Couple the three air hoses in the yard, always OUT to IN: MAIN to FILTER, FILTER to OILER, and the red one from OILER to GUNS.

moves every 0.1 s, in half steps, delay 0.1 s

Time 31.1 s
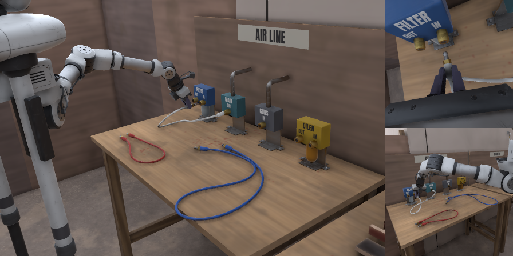C522 R485648675533587538556514418015e389571614

R500502498
hold
R504500500
R512500505498500500500
R517500507
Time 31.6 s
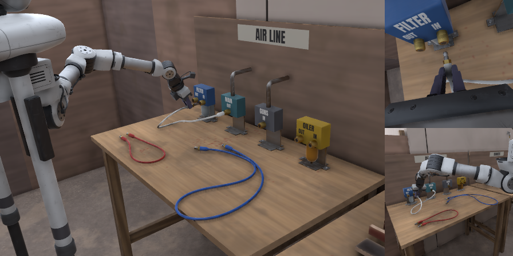C522 R486648675533587537556514418015e389572614

R517500507
R513498509
R513498509
R515500509
R517500511
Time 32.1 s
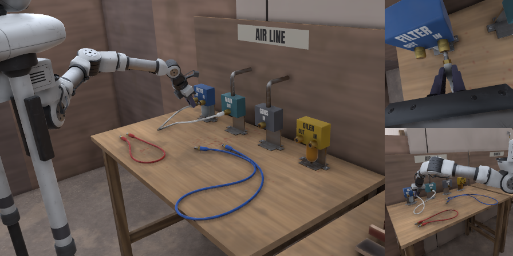C522 R490648678533587537556514418015e394575614

R521500512
R525500512
R529500514502500498500
R531500515502500498500
R533498515
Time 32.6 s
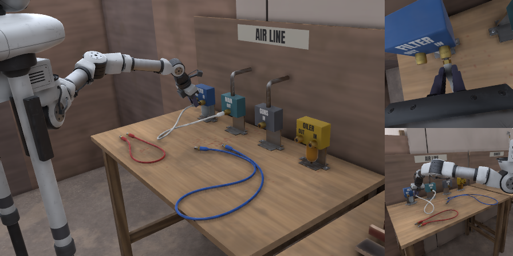C522 R493648680531588536556514418015e399578613

hold
R521498508
R510496503
R502496500
R496496496
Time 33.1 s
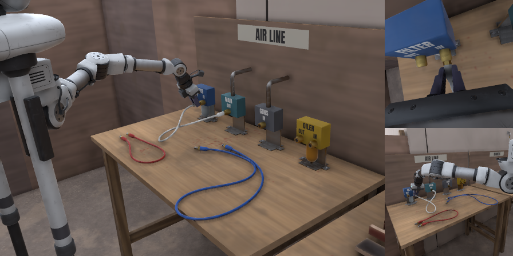C522 R494649681530588536556514419015e401579613

R493496493
hold
hold
R499496494498500500517
R500496496
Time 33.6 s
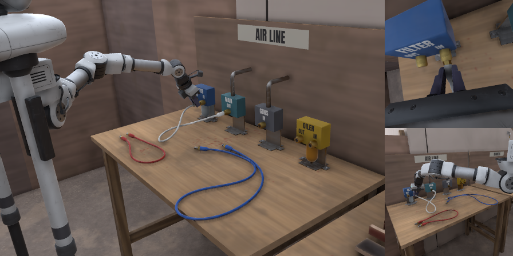C522 R494649681532587538556514419015e399577614

hold
hold
hold
hold
hold
hold
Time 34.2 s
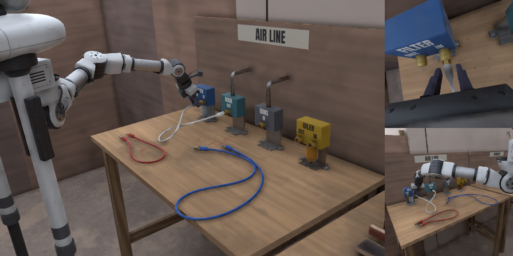C522 R494648680532587537556514419032e399577613

R497486494
R491472485500498500500
R483450460496486496500
R479440434491470489500
R485450418491456489500e467442487
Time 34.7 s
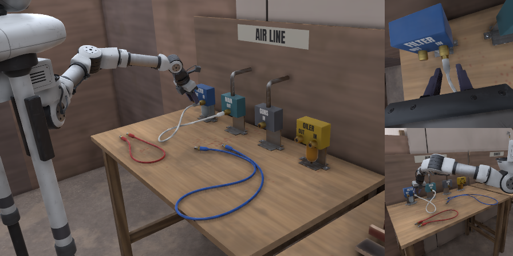C522 R491640674532587538562511423032e395572613

R493468413495444492500e487474493
R503484414497440494500e506502501
R505494420499438494500e522518504
R506500424498438496500e542514498
R510502429500438496500e559498487
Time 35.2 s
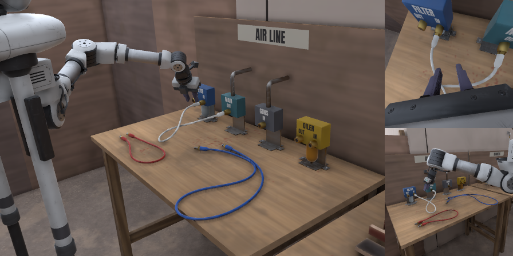C522 R490634652516587548593503464032e393565612

R512502431500438498500
R514504433500438498500
R515506435500438498500
R519506435502438498500
R524508434500438500500
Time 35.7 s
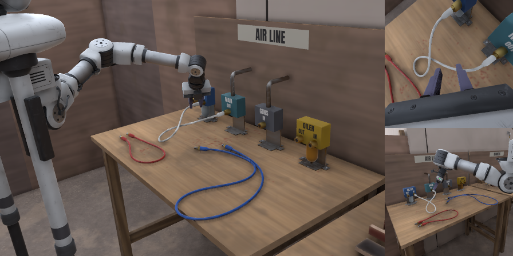C522 R494635634489586549598500521032e410565607

R528508434500438500500
R531508436502438500500e588518451
R534512435502438500500
R540514431500440500500
R542524429500440500500
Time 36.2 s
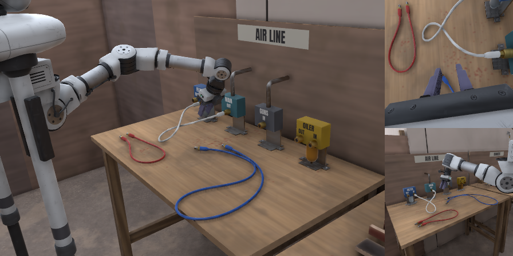C522 R502638616463586536570500571032e433571595

R538542431500444500500e578544436
R529558440500450500500e563546443
R515554465502468500500
R499542488500486500500
R494520501
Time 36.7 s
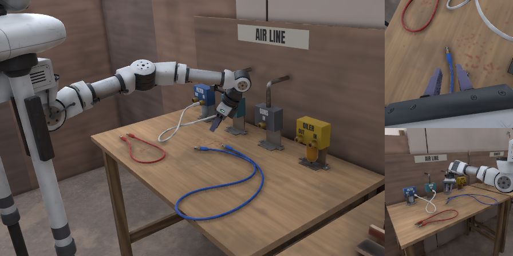C522 R510648602451585519536500593032e450583581

R498506502
hold
hold
R492516505
R481536508
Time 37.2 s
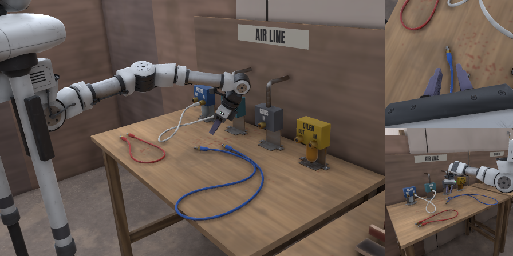C522 R509651602451585518535500594032e450585582

R467564513
R458580517502500498500
R461572515
R471552512
R481534506
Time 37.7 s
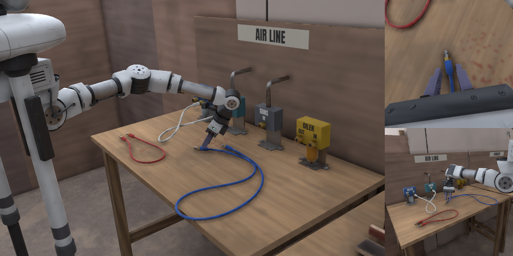C522 R500668606452586519535499594032e443589590

R490522505
R496508502
hold
hold
R500500500498500500468
